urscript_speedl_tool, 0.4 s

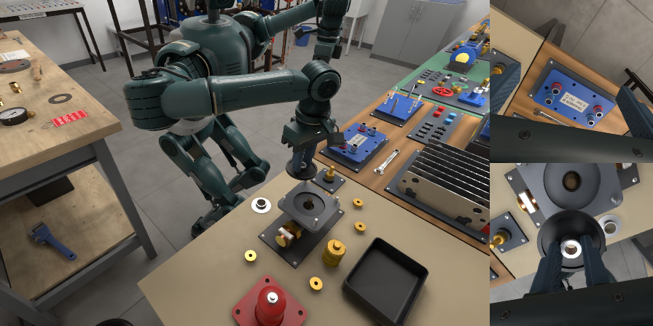R 142 404 446, 1 100 1, -84 1 -55, 23. L 237 333 760, 0 100 0, 43 0 90, 110. Base. Camera 1354, 1 67 74, 100 -1 0

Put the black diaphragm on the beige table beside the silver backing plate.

speedl(in_tool([-0.139, -0.028, 0.151, 0.00, 0.00, 0.32]), a=5) # right
rq_move(255) # right
speedl(in_tool([0.000, 0.000, 0.000, 0.00, 0.00, 0.00]), a=5) # left
rq_move(0) # left
set_base([0.000, 0.000, 0.000])
